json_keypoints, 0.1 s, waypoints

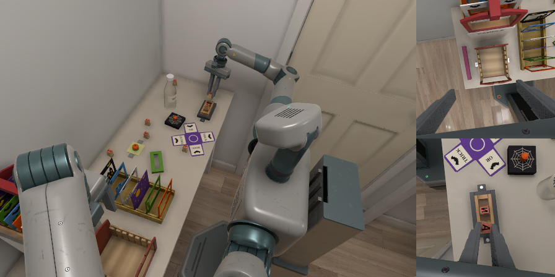R 389 -620 109, 5 20 -98, 96 -26 0, 18. L 425 303 405, 0 0 -100, 0 -100 0, 128. Base. Camera 190 431 989, 11 -64 -76, -95 -29 11
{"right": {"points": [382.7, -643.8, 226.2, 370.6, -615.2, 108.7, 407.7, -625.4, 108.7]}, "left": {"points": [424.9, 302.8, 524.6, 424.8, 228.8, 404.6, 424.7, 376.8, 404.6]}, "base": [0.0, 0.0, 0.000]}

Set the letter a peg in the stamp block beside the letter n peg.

{"right": {"points": [392.0, -633.2, 214.5, 382.9, -607.5, 97.2, 403.4, -608.2, 97.2]}, "left": {"points": [424.4, 303.3, 524.7, 424.4, 229.3, 404.8, 424.3, 377.3, 404.7]}, "base": [0.1, 0.1, 0.001]}
